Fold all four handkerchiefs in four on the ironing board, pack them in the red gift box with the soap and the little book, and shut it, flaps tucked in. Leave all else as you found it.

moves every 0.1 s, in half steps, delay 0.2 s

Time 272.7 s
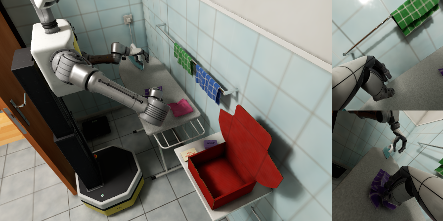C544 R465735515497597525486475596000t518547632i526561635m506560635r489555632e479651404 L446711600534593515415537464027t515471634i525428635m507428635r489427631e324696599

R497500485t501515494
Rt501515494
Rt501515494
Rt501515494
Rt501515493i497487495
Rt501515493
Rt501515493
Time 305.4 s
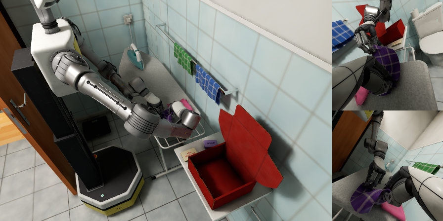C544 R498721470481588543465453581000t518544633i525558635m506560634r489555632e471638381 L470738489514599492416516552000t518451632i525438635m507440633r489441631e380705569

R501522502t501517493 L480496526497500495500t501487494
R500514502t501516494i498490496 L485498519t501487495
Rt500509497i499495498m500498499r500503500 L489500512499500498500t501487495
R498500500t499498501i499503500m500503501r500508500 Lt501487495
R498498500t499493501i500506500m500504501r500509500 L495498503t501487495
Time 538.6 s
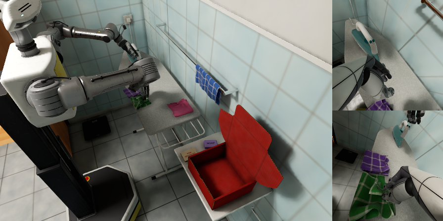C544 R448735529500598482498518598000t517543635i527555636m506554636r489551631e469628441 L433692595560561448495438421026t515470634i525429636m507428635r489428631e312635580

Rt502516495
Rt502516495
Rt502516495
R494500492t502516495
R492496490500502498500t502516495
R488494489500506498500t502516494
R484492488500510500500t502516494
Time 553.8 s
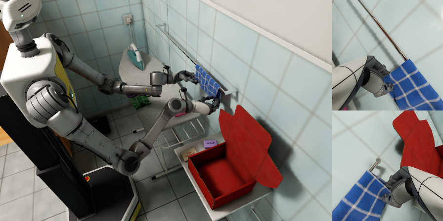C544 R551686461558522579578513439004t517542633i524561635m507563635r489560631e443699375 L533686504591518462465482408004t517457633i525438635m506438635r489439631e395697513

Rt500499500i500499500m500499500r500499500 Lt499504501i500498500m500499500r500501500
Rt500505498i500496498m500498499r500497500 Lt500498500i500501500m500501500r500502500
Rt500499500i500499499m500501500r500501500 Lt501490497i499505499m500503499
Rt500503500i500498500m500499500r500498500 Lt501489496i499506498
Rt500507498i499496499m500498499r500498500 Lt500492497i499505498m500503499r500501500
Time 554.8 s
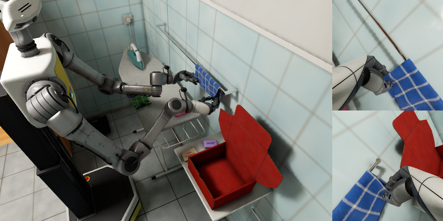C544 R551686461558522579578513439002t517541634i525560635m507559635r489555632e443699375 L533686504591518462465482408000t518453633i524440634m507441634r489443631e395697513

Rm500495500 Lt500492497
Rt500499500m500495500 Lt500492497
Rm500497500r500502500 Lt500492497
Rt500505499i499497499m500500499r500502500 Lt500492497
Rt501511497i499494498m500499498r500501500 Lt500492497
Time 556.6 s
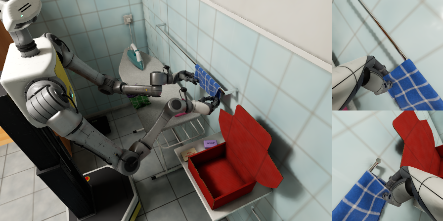C544 R551686461558522579578513439000t518545633i525557634m506555635r489553631e443699375 L533686504591518462465482408000t518453633i524440634m507441634r489444631e395697513

R471488485500494508500t500510496e513490487 L470488487498500510500t500492497e497496522
R461484481499494512500t500510496e512490482 L460484485495500511500t500492497e494498519
R459484482497492514500t500510496 L457482482495500511500t500492497e492500517
R462486485497492512500t500510496 L461484483495500511500t500492497
R472490487498494510500t500510497 L472490487496502509500t500492497
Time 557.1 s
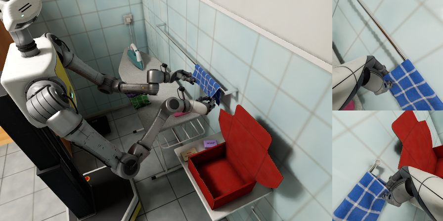C544 R544683458553527580579518442000t518545633i525557634m506554635r489553631e443698368 L527684502589523461466477409000t518453633i524440634m507441634r489444631e392698516

R485496492t500510497 L485496492499502506500t500492497
R495500497t500510496 Lt500492497
Rt500510496 Lt500492497
Rt500510496r500499500 Lt500492497
Rt500510496 Lt500492497
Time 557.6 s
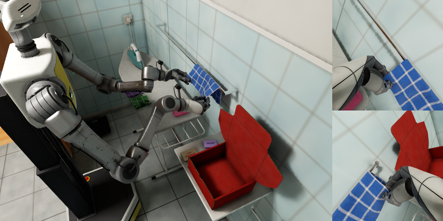C544 R539682457549531582580521444000t518545633i525558634m506555635r489553631e443698366 L522682500588527460467473409000t518453633i524440634m507441634r489444631e392698516

Rt500510496 Lt500492497
Rt500510496 Lt500492497
R497498495t500510496 L497498495t500492497
R492492492499498504500t500510496 L489492493499500504500t500492497
R482486488498496508500t500510496 L480484489496500507500t500492497e507490516
R469478484499494512500t500510496 L469476484495498511500t500492497e509484531
R459476482498492516500t500510496 L459472482495498513500t500492497e510480537
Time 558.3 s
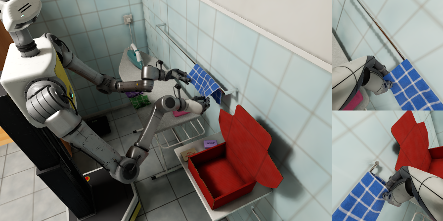C544 R538680456547532582580523445000t518545633i525558634m506554635r489552631e444697364 L520681499587528460468472410000t518453633i524440634m507441634r489444631e392698517

R455476481496492518500t500510496 L453472481494500515500t500492497e508486528
R456478479496492518500t500510496 L451476480494502517500t500492497e507490514
R455482481496492518500t500510496 L452482478494502517500t500492497e505496505
R453486481496490518500t500510497 L452486478494500517500t500492497e506494508
R453492481497490520500t500510497 L452488478494500519500t500492497e507486522
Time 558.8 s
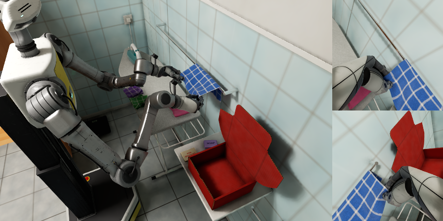C544 R527675452537540584580533449000t518545633i525558634m506554635r489552631e446694358 L509675496583536459472463411000t518453633i524440634m507441634r489444631e393696520

R452494478497492520500t500510496 L451490480494500519500t500492497e508482528
R451494480497492520500t500509496i498494498 L451494482494500519500t500492497e504490519
R455496483498492518500t500509496 L453496483494502517500t500492497e501498506
R464498486499494514500t500510496 L464496486495502511500t500492497e500500502
R478500489500496510500t500510497 L478498489498500508500t500492497
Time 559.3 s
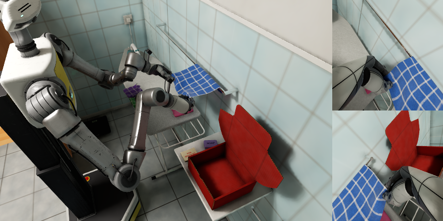C544 R515673448524547585577545454000t518545633i525558634m506554635r489552631e447692353 L496673492577546456479453414000t518453633i524440634m507441634r489444631e394695522

R489500493t500510497 Lt500492497
Rt500510497 L497500495t500492497
Rt500510496 Lt500492497
Rt501510496m500496498 Lt500492497
Rt501510496 Lt500492497
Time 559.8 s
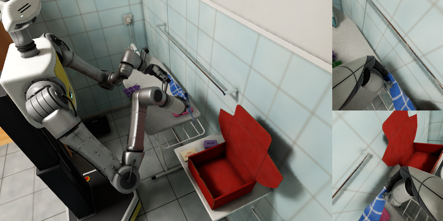C544 R510673447519549585575549455000t518545633i524558635m506555635r489552631e447691353 L492673490575549455481451415000t518453633i524440634m507441634r489444631e394695522

Rt501510496 Lt500492497
Rt501510496 Lt500492497
Rt501510497 Lt500492497
Rt501510497 Lt500492497
Rt501510496 Lt500492497
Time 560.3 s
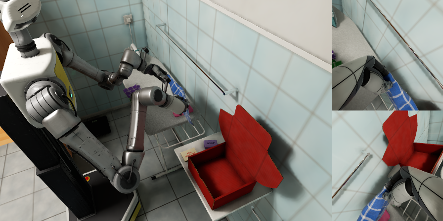C544 R510673447519549585575549455000t518545633i524558635m506555635r489552631e447691353 L492673490575549455481451415000t518453632i524440634m507441634r489444631e394695522

Rt501510496m500495498 Lt500492497
Rt501510496 Lt500492497
Rt501510496 Lt500492497
Rt501510496 Lt500492497
Rt501510496 Lt500492497
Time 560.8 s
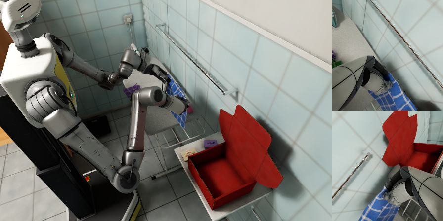C544 R510673447519549585575549455000t518545633i524558635m507554635r489552631e447691353 L492673490575549455481451415000t518453632i524440634m507441634r489444631e394695522

Rt501510496 Lt500492497
Rt501510496 Lt500492497
Rt501510496 Lt500492497
Rt501510496 Lt500492497
Rt501510496 Lt500492497
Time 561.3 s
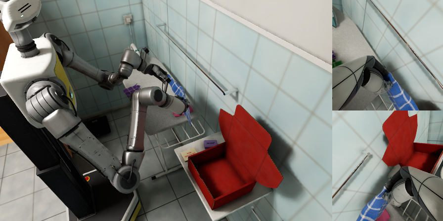C544 R510673447519549585575549455000t518545633i524558635m507554635r489552631e447691353 L492673490575549455481451415000t518452632i525440634m507441634r489444631e394695522

Rt501510496i499494498 Lt500492497
Rt501511496 Lt500492497
Rt501511496 Lt500492497
Rt501511496 Lt500492497
Rt501511496 Lt500492497
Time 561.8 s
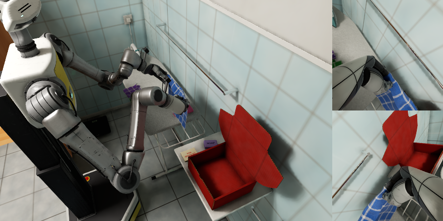C544 R510673447519549585575549455000t518545633i524557635m507554635r489552631e447691353 L492673490575549455481451415000t518452632i525440634m507441634r489444631e394695522

Rt501511496 Lt500492497
Rt501511496 Lt500492497
Rt501511496 Lt500492497
Rt501511496 Lt500492497
Rt501511496 Lt500492497
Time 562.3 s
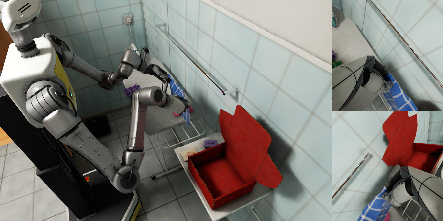C544 R510673447519549585575549455000t518545633i524557635m507554635r489552631e447691353 L492673490575549455481451415000t518452632i525440634m507441634r489444631e394695522

Rt501511496 Lt500492497
Rt501511496 Lt500492497
Rt501511496 Lt500492497
Rt501511496 Lt500492497
Rt501511496 Lt500492497
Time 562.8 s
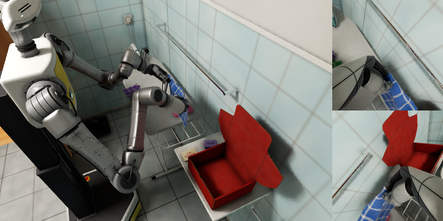C544 R510673447519549585575549455000t518545633i524557635m507554635r489552631e447691353 L492673490575549455481451415000t518452632i525440634m507441634r489444631e394695522

Rt501511496 Lt500492497
Rt501511496 Lt500492497
Rt501511496 Lt500492497
Rt501511496 Lt500492497
Rt501511496 Lt500492497
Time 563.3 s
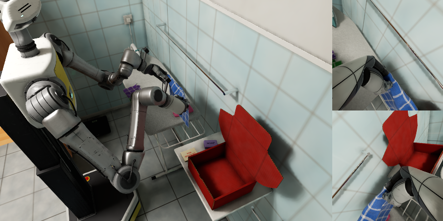C544 R510673447519549585575549455000t518545633i524557635m507554635r489552631e447691353 L492673490575549455481451415000t518452632i525440634m507441634r489444631e394695522

Rt501511496 Lt500492497
Rt501511496 Lt500492497
Rt501511496 Lt500492497
Rt501511496 Lt500492497
Rt501511496 Lt500492497
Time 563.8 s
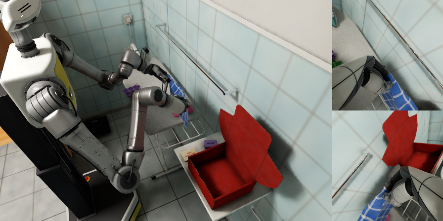C544 R510673447519549585575549455000t518545633i524557635m507554635r489552631e447691353 L492673490575549455481451415000t518452632i525440634m507441634r489444631e394695522

Rt501511496 Lt500492497
Rt501511496 Lt500492497
Rt501511496 Lt500492497
Rt501511496 Lt500492497
Rt501511496 Lt500492497
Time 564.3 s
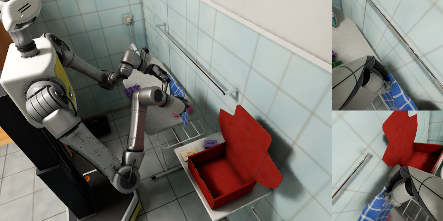C544 R510673447519549585575549455000t518545633i524557635m507554635r489552631e447691353 L492673490575549455481451415000t518452632i525440634m507441634r489444631e394695522

Rt501511496 L499500498t500492497
R496502499500500502500t501511496 L496500499500500502500t500492497
R491502502t501511496 L491500502499500504500t500492497
R486500509499500504500t501511496 L484500507499500504500t500492497
R478500513496500507500t501511496 L476500513499500506500t500492497
R472502516496500509500t501511496 L471500518496500509500t500492497
